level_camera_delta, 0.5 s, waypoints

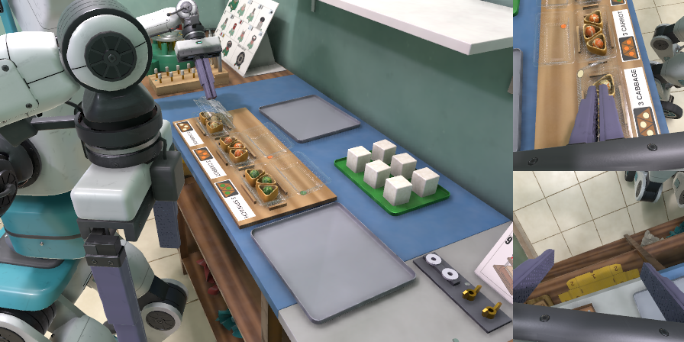R -116 354 323, 0 100 0, 9 0 100, 128. L -138 499 1170, 26 77 -58, -91 0 -41, 4. Base. Camera 616, -1 55 84, 100 1 0

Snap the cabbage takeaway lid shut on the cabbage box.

R500500500 L487533484499500499503 B500500500
